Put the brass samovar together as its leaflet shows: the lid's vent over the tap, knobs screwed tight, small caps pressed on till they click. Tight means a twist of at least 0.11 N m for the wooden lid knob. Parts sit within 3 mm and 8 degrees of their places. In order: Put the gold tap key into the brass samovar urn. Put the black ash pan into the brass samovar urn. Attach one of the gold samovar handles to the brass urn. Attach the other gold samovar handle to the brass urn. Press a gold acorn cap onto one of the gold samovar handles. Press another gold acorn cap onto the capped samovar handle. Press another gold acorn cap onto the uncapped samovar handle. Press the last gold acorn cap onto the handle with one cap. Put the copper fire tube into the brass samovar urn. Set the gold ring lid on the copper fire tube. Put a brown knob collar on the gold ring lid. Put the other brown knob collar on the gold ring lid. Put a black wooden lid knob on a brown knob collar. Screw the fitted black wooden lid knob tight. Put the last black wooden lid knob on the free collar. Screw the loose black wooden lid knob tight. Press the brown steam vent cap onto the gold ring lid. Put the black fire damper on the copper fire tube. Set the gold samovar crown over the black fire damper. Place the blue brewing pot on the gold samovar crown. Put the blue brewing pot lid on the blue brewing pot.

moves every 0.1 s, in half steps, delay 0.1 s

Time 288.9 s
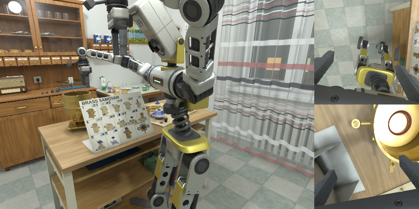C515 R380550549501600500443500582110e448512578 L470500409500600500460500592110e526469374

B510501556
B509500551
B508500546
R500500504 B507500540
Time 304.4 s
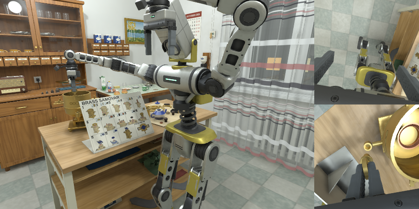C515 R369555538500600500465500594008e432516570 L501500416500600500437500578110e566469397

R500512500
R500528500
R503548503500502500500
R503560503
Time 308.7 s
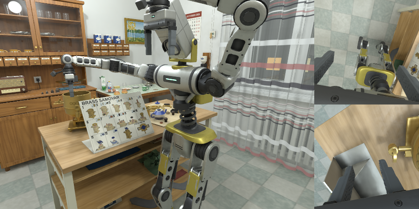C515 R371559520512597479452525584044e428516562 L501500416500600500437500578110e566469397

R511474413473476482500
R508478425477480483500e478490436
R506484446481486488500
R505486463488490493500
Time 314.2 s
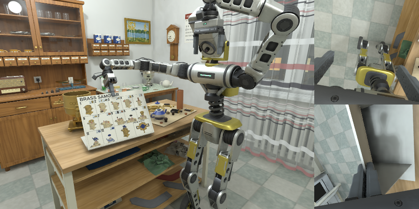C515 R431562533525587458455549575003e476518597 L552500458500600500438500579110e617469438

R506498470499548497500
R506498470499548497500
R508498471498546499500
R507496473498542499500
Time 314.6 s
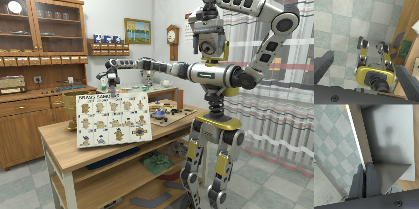C515 R432563526508587451485549586003e479518603 L552500458500600500438500579110e617469438

R505496478499536497500
R503498484499526497500
R503498488498518499500
hold
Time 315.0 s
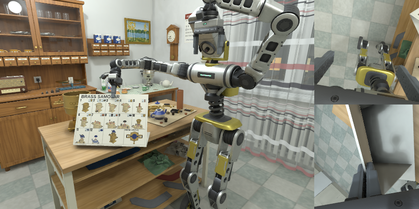C515 R433562521495587451508549587003e480518605 L552500458500600500438500579110e617469438

R500498500498502499500
R500498500
hold
hold
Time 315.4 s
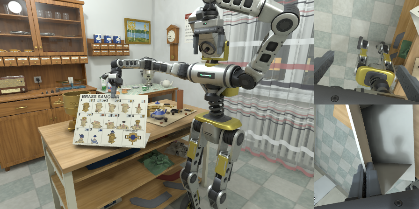C515 R433562520494587451512550586003e480518605 L552500458500600500438500579110e617469438

hold
B497500500
R500498500497502501500 B487500500
B473500501
B459500501
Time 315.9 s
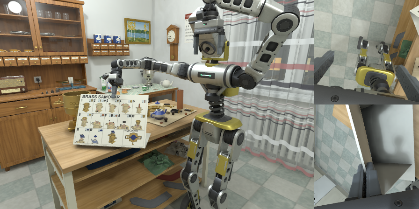C515 R434563521494587451512550586003e482518606 L553500459501600500438500579110e618469440

B448500501
B441500501
B438500502
B438500502
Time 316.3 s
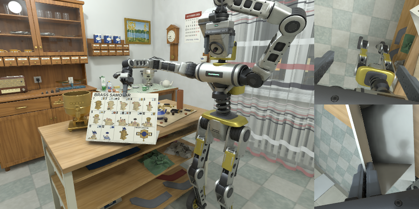C515 R451562534493587450512550586003e498518619 L570500472500600500438500578110e635469452

B442500502
B450500501
B462500501
B475500500
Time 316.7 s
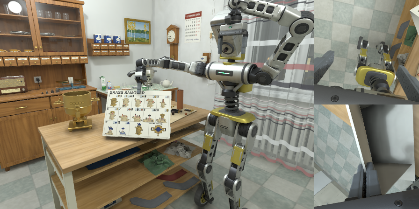C515 R471562549493586450511550586003e517518634 L590499487500600500438500578110e655469468

B489500500
hold
hold
hold
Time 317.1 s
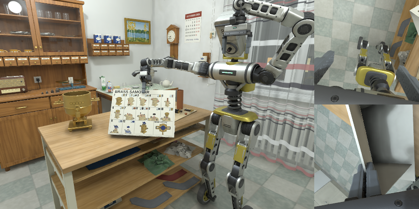C515 R476562553493586450511550586003e522518638 L595499491500600500438500578110e660469472

hold
hold
hold
hold
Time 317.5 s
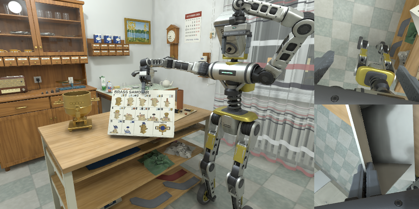C515 R475562552493586450511550586003e521518638 L595500491500600500438500578110e660469472

R492498509500508500500
R480498520500516500500
R466498533497524501500
R457498544497530501500
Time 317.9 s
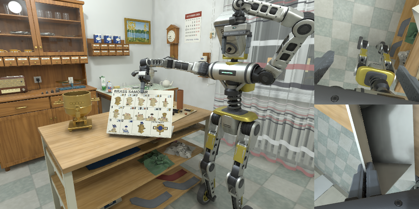C515 R472562555490587451518550585003e522518639 L595500491500600500438500578110e660469472

R448498556498538499500
R442498564500544500500
R441498566500544500500
R444498563498542499500
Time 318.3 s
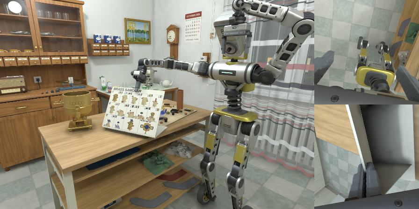C515 R461562567476587457542550576003e524520643 L595500491500600500438500578110e660469472

R453498554498536499500
R464502543499530502500e504496506
R477510527499518502500
R487516514497508501500
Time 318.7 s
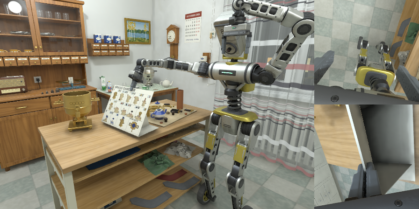C515 R452563578466587464559550563003e525520645 L595500491500600500438500578110e660469472

R496524505
R500522500500500500500
R503514499
hold
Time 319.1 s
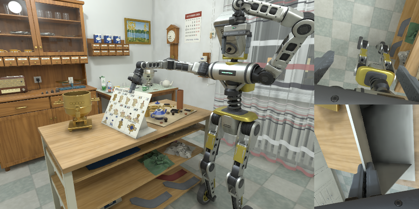C515 R451568579465587464561550562003e525521645 L595500491500600500438500578110e660469472

hold
R500500500
R500502500500500500540
R500502500500500500540
R500502500500500500540
R500502500500500500540
R500500500500500500538
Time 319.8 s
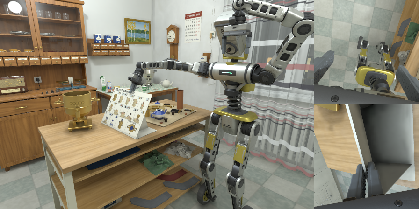C515 R451568579465587464560550562022e525521645 L595500491500600500438500578110e660469472

hold
R500496500
R500484500
R499464502
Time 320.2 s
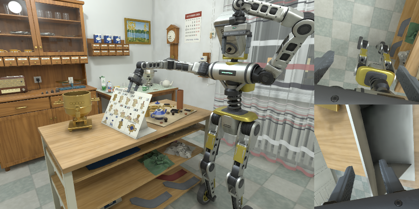C515 R451567579465587464560550562044e526521645 L595500491500600500438500578110e660469472

R504442506
R510430511501496498500
R514448513503472497500
R515476511507444494540
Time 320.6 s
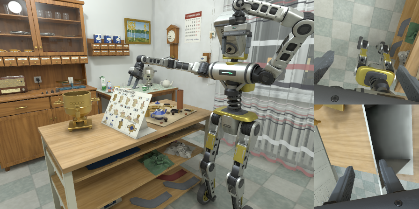C515 R452555581467587463559550564044e526519645 L595500491500600500438500578110e660469472

R514496508509428493500
R515498506511424496500e479480463
R515500506512422498500
R513498510511422500500
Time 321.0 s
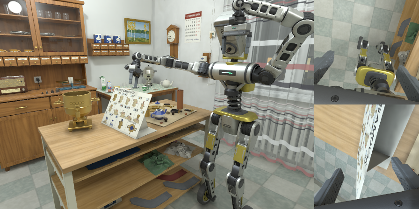C515 R455554583491591458520543588084e523517641 L595500491500600500438500578110e660469472

R514502513513422501500
R512502512512422503500
R511502514511422505500
R511502516513424506500
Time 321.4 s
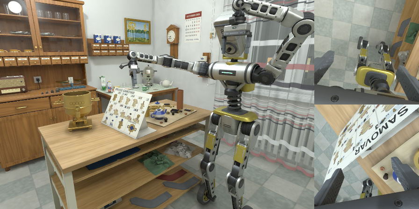C515 R459554585513594469462534586084e518514627 L595500491500600500438500578110e660469472

R511504516512424507500
R511504516509422508500e495490472
R508504517507422509500e500492485
R507504518506422511500e500492496
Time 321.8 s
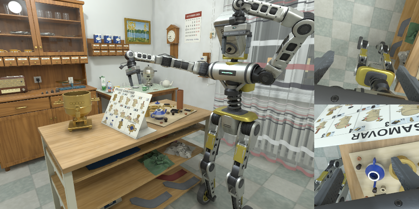C515 R460554588521596484424526559084e516513622 L595500491500600500438500578110e660469472

R507508518506422511500e503496508
R505508518503422512500e505498518
R506506516502422512500e509502526
R506506516500424511500e508502527
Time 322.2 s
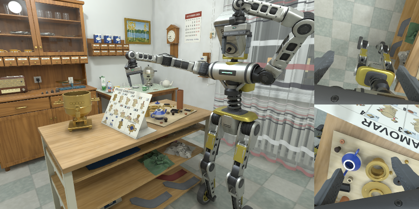C515 R462556592517598498402517508084e517512623 L595500491500600500438500578110e660469472

R504506515499424513500e508502532
R504506515497424512500e511502535
R505506513495422511500
R506506511493424510500
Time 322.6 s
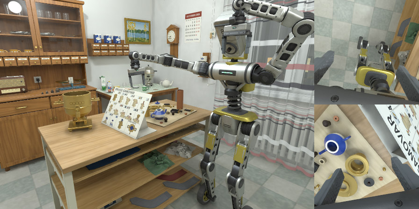C515 R463557595508600504412509454084e519513630 L595500491500600500438500578110e660469472

R504504511492430508500
R503504508493440506500
R502504505494454504500
R503504503497468503500
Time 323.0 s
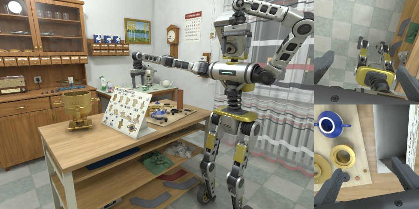C515 R464558597501600501446501416084e522516638 L595500491500600500438500578110e660469472

R501502503497484501500
hold
hold
hold
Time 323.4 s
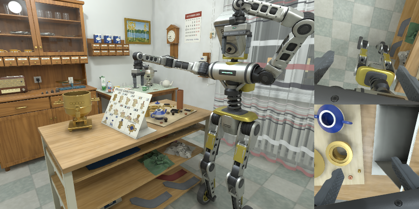C515 R464558598500600500452500412084e522516639 L595500491500600500438500578110e660469472

B498500500
B491500500
B480500500
B468500500
B457500499
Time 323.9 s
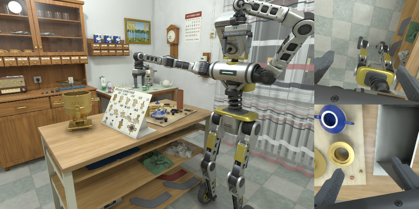C515 R467559600500600500452500412084e525516641 L597500493501600500438500578110e663469474

B448500499
B442500499
B437500500
B434500499
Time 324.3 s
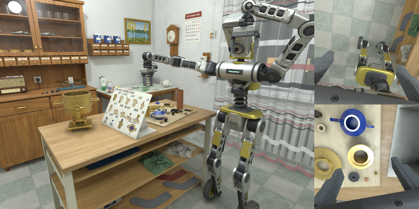C515 R486558615500600500451500413084e547516658 L616500509500600500438500578110e684469492

B432500499
B432500499
B434500500
B438500499
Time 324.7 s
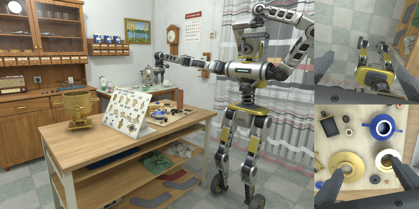C515 R506558632500600500451500413084e564516672 L636500525500600500438500578110e701469505

B444500499
B451500499
B460500500
B470500500
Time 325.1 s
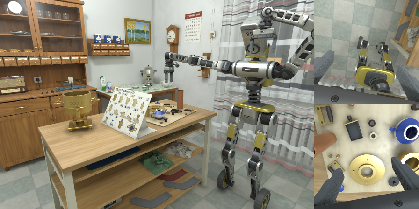C515 R525558648500600500451500413084e583516688 L655499540500600500438500579110e720469520

B481500500
B491500500
hold
hold
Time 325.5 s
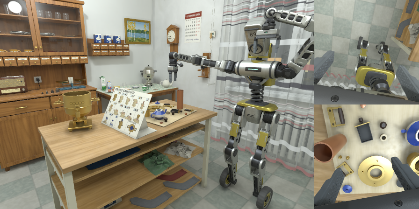C515 R533558653500600499451500413084e591516694 L663499546500600500438500579110e727469526

hold
hold
hold
hold
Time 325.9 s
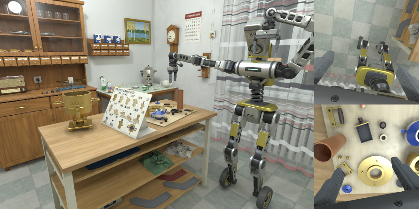C515 R532558653500600500451500413084e590516693 L662500545500600500438500579110e727469526

hold
R503518499
R505538498
R509562495500498500500
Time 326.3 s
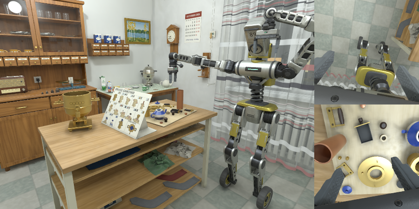C515 R533561653500600500451500413084e591517694 L662500546500600500438500579110e727469526

R511580494500496500500
R514598493500496500500
R517606492
R517610492500496500500
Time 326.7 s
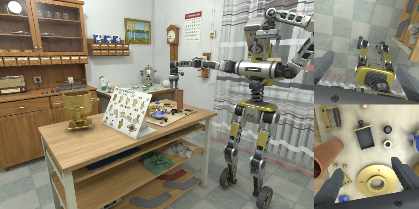C515 R535579651500600500453500412084e591522696 L662500546500600500438500579110e727469526

R517608492500496500500e497518497
R514598493500496500500e493514491
R512586492
R508566497
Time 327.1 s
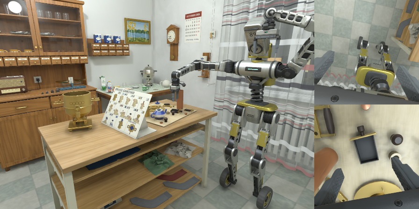C515 R538601650500600500456500410084e591526696 L662500546500600500438500579110e727469526

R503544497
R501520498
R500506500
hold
